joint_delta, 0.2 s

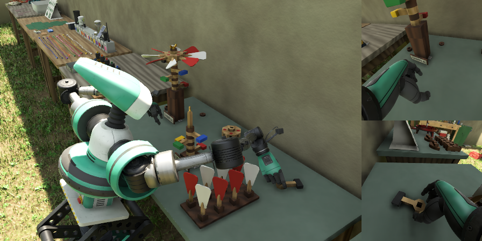R joints 122 29 -123 70 -106 96 -13, 683 -332 774, 41 -23 -89, -49 -87 0, 36, tips 15 11 125, 15 82 125, 7 43 74, -10 40 66, -21 39 60. L joints 71 104 -52 144 55 -68 111, 474 327 836, 30 -27 -91, -65 -76 1, 33, tips 15 -14 124, 15 -80 125, 6 -43 74, -10 -40 66, -22 -39 59. Torso joints 102. Base. Camera -198 -976 1629, 46 75 -48, 84 -54 -3

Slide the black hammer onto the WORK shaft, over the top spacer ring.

R482495497489495486506499t500501500i500499500m500500500r500501499l500500500 L500500500500500500500501t500500500i500500500m500500500r500500500l500500500 B500500500
